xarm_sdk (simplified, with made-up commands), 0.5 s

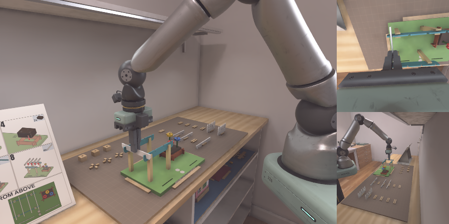R 532 -131 928, 0 0 -100, -74 -67 0, 2. Base. Camera 521 447 1202, -15 -95 -27, -99 15 0
arm.set_servo_cartesian([532.4, -131.3, 927.6, 180.0, -0.3, -47.6])
arm.set_gripper_position(16)
base.move(0.0, 0.0, 0.0)

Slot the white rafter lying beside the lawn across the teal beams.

arm.set_servo_cartesian([532.4, -131.2, 926.9, 180.0, -0.3, -47.6])
arm.set_gripper_position(170)
base.move(0.1, 0.1, 0.0)
